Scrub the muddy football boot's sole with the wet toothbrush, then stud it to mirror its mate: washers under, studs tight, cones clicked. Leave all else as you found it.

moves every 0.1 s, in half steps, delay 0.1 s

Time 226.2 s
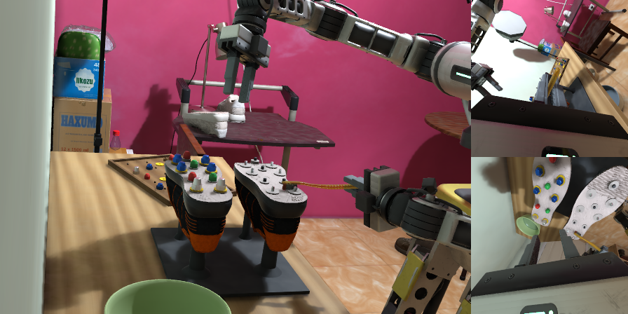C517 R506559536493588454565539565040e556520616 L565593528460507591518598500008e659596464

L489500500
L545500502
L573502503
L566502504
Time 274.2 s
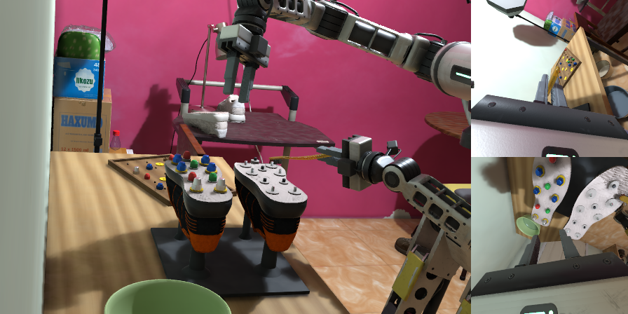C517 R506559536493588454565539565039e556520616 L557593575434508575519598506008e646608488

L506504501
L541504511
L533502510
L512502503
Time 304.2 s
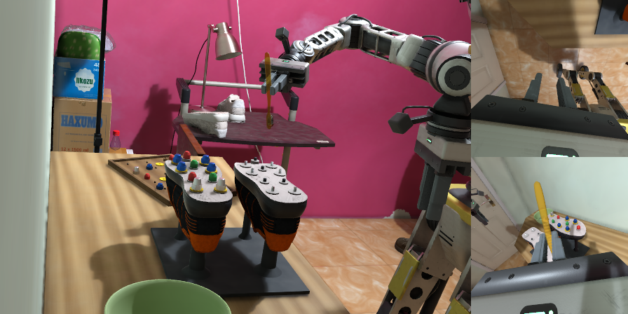C517 R523560578461530413409503541010e587529681 L581582464500600500498500600030e649543435

L499500502 B531498436
B534498430
B536498426
B537497424
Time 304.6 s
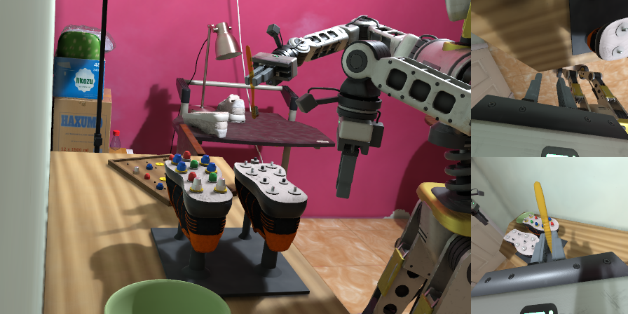C517 R514560602445530422419503559010e597529689 L548582478500600500518500598030e611543436

L497500501 B537497425
R501502503 L499500502 B536497428
B533498432
B530498438
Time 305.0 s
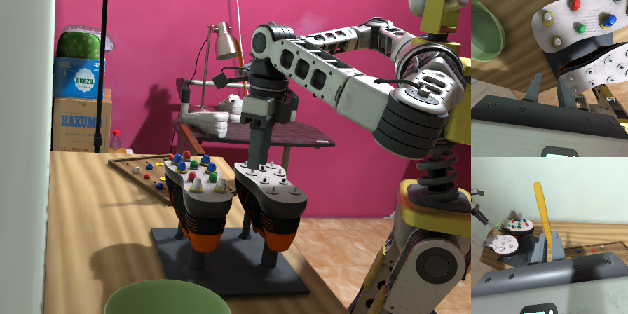C517 R509561631428530437434503575010e610530697 L514582503500600500539500592030e565544448

R501498498 B526499446
B522499456
B516499467
L501498498 B510500479
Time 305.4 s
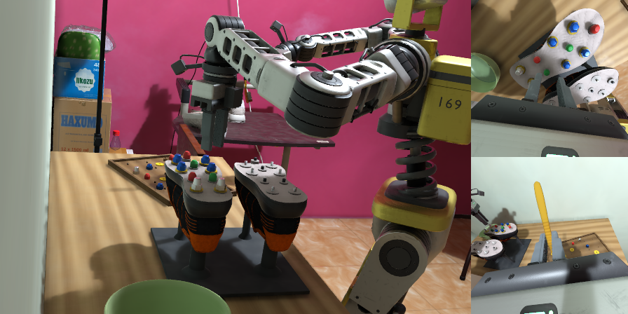C517 R510561651420530448447503585010e621530701 L495582523500600500553500585030e535544462

R501498498 L503498497 B504500491
R500498496 B501500503
B500500514
B501500525
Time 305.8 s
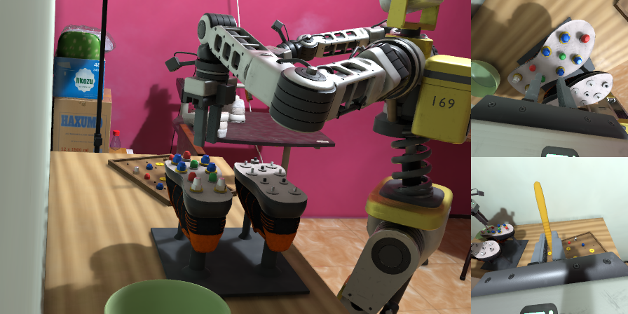C517 R510560654418530450449503586010e622529701 L493582526500600500555500583030e529543466

L499500497 B501500536
R498500499 B502500545
R499500497 L501500498 B502500553
B503500561
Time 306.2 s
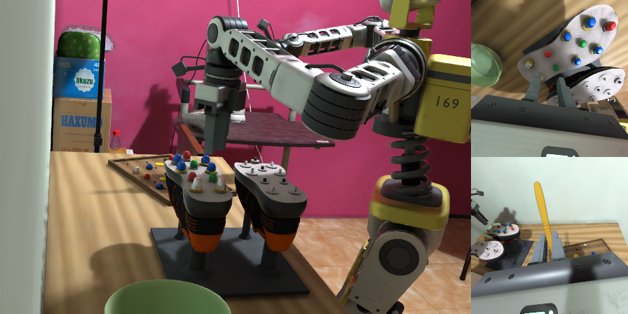C517 R502560643424530442440503580010e608529703 L498582515500600500546500589030e540543458

B503501567
L501500498 B503501572
B503500575
R501500498 B503500577
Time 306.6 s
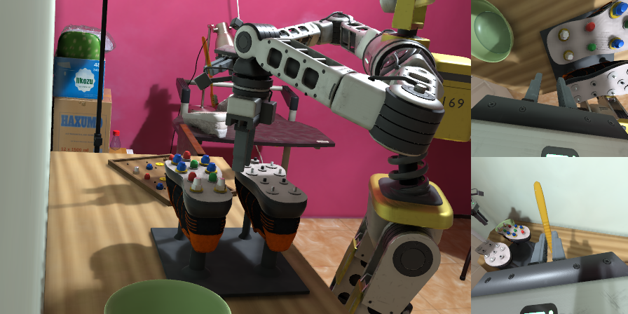C517 R486560617439530426423503564010e581529701 L513582491500600500524500597030e564543447

R500500500 B502500578
R500500500500498500500 B502500577
B503500574
B503500569
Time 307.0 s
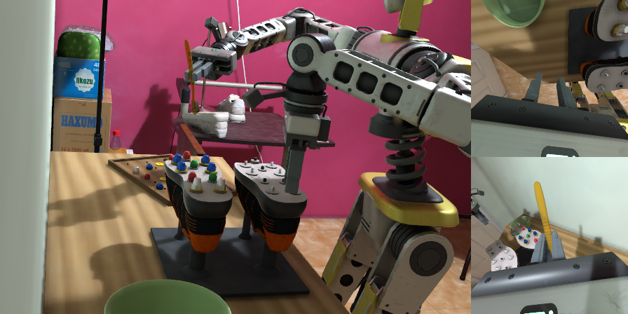C517 R478560588459530414410503543010e550530691 L534582472500600500501500600030e593542441

B502500563
B502500557
B502500549
B502500540
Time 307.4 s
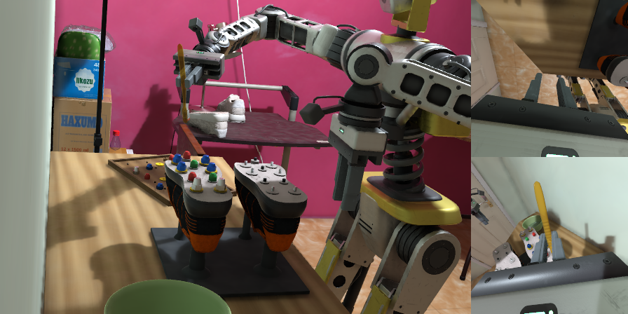C517 R476560564476530407403503526010e526530678 L553582461500600500482500598030e618542442

R499500502 B501500530
R499500502500502500500 L499500502 B501500519
B500500509
R499500502 L497500501
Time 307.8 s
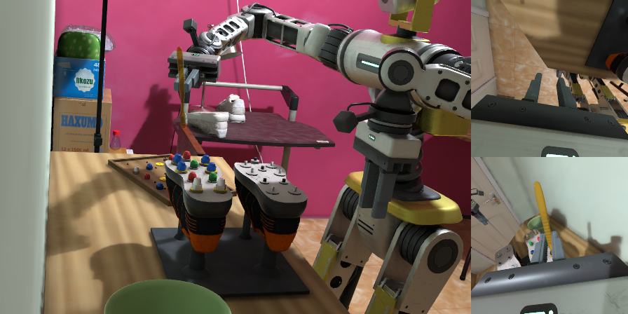C517 R477560554483530406402503519010e516530670 L561582457500600500474500597030e630543444

R501500503
hold
hold
R492496503506494516500
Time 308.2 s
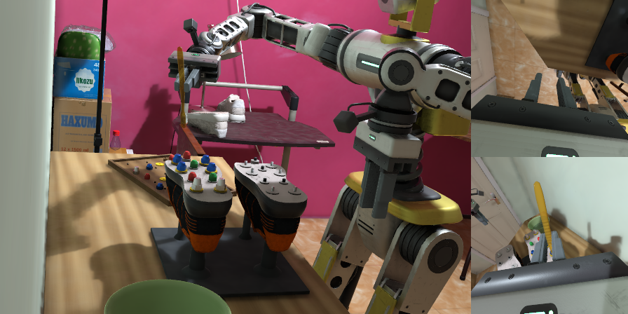C517 R477560554483530406402503519010e516529670 L561582457500600500474500597030e630543444

R481490509516488533500
R470488513523482547500
R463488515527476559500
R460492517529472563500
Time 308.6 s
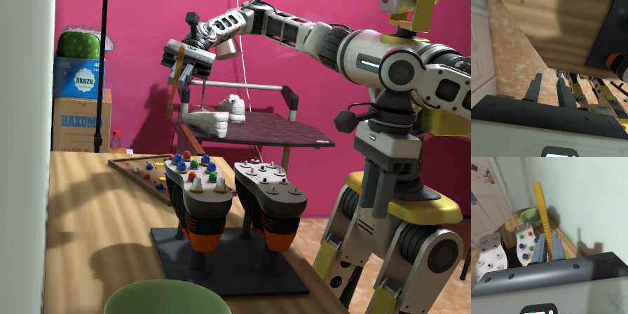C517 R472558556484537408404474506010e515527669 L561582457500600500474500597030e630543444

R457498518531470564500
R459510519529466563500
R462524516528464560500
R469534515529462558500
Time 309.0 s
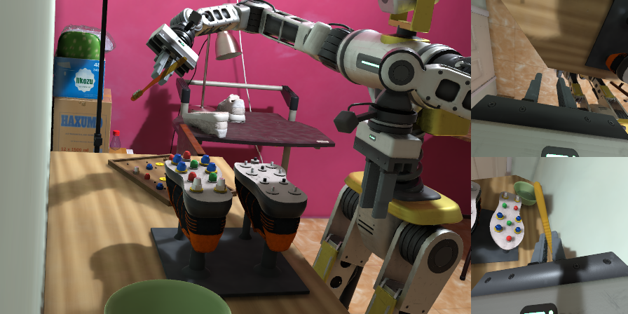C517 R463559560485549414429434474010e513526667 L561582457500600500474500597030e630543444

R476542511529462558500
R483546510529458558500
R487548510528456556500
R490548509527454553500
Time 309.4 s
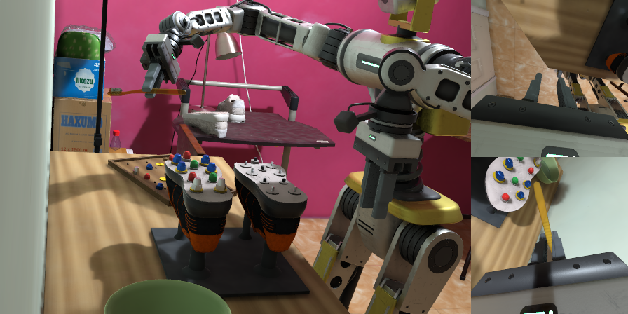C517 R458569563486561422476422443010e510527663 L561582457500600500474500597030e630543444

R491550507528452551500
R491550505528450551500
R491548505527448549500e485502478
R491548507528446547500
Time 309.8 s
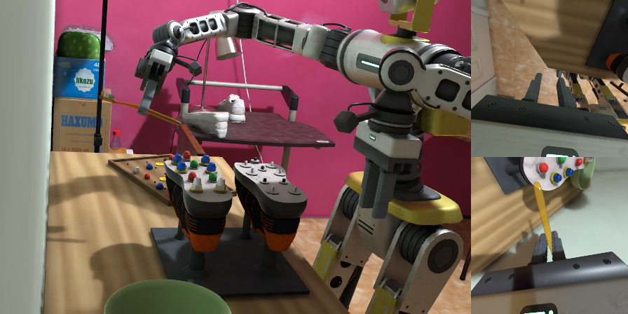C517 R456580564488571431530436429010e507530659 L561582457500600500474500597030e630543444

R491548507526444546500
R492550509527442544500
R492548508526440542500
R492548508525440539500
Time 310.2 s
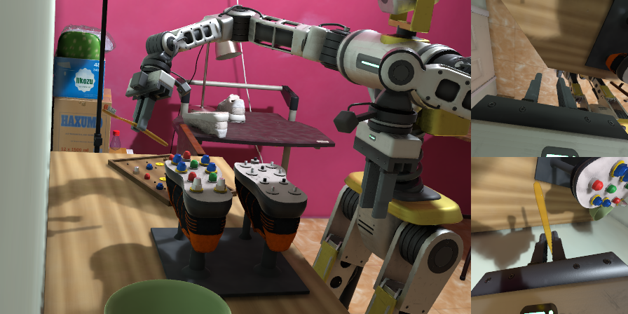C517 R454590566489580442575468443010e504532655 L561582457500600500474500597030e630543444

R491548507525438537500
R491548507526436535500
R492548508525436533500e488508473
R492548508524434530500e486508468
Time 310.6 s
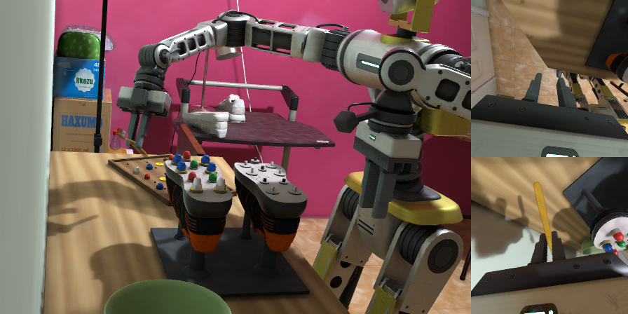C517 R452601567492588453598500483010e501535649 L561582457500600500474500597030e630543444

R492548509523432527500
R492548508522432525500
R491546507523432523500
R491546507523430523500
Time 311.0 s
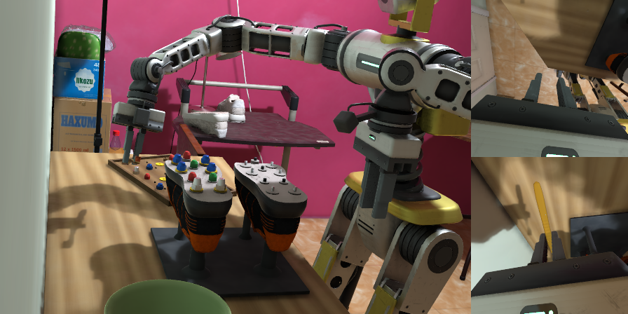C517 R451612569494594465592519535010e498538642 L561582457500600500474500597030e630543444

R492546509522428520500
R492546509521428516500
R492546508520428513500
R492548508519426511500
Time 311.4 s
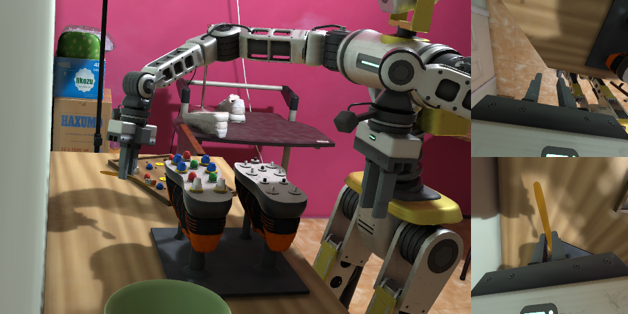C517 R449622571496598479557520580010e496543634 L561582457500600500474500597030e630543444

R492546509520426509500
R492546508521426507500
R495546507520426504500
R496546505516432503500
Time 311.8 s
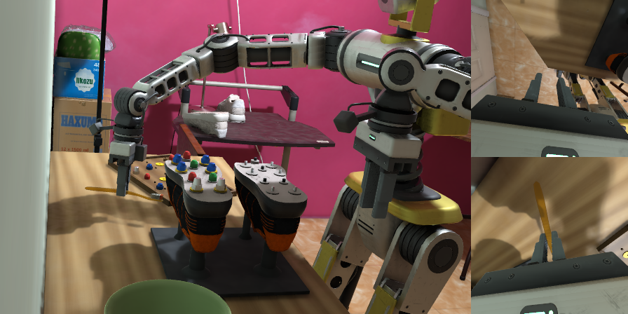C517 R447632573499600493503508600010e495549624 L561582457500600500474500597030e630543444

R498544506513444499500
R498542504509466500500
R499540502
R500524500
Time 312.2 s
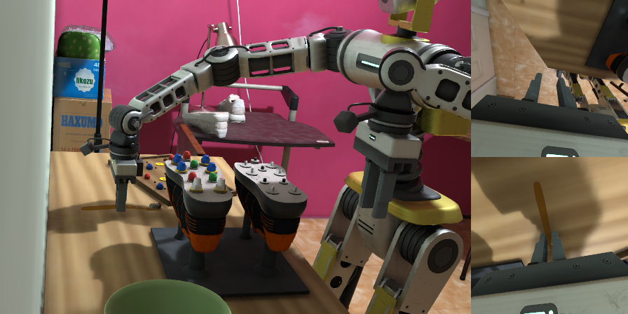C517 R447642574500600501469499595010e496555615 L561582457500600500474500597030e630543444

hold
hold
hold
hold
